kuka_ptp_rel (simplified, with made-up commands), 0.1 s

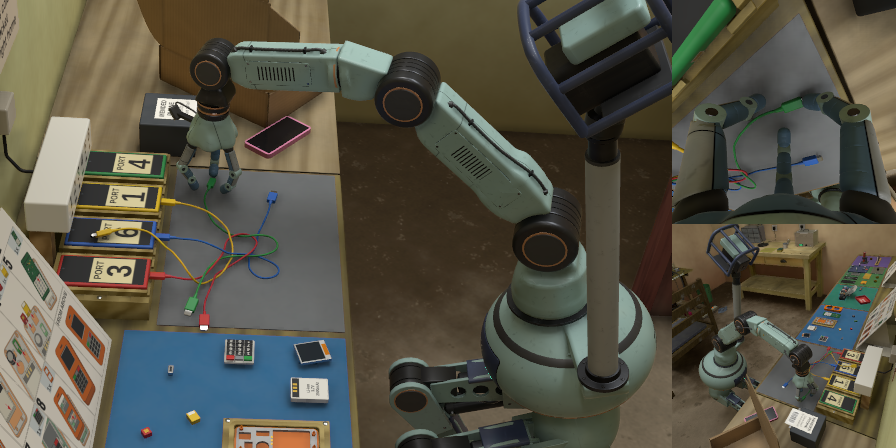R joints 16 31 56 5 79 139, 605 -159 20, 1 1 -100, -92 -40 -1, 48, tips 0 -32 147, 28 16 147, -28 16 146. Torso joints 20. Base. Camera 556 1529 1227, -9 -79 -61, -99 5 9

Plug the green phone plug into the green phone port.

PTP_REL {A1 0.04, A2 -0.02, A3 -0.04, A4 0.01, A5 0.06, A6 -0.03}
GRIP(49.5)
